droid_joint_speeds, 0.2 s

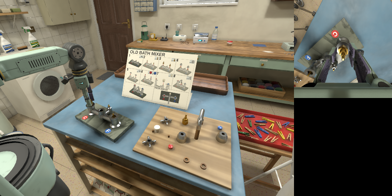R joints -85 109 86 102 70 90 -147, 642 264 103, 0 0 -100, 77 64 0, 36. Torso joints 618. Base. Camera 216 -256 508, 76 35 -56, 40 -92 -4

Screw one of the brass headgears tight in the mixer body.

[0.00, 0.01, 0.00, 0.00, -0.01, -0.01, -0.07, 0.70, 0.000, 0.000, 0.000, 0.00]
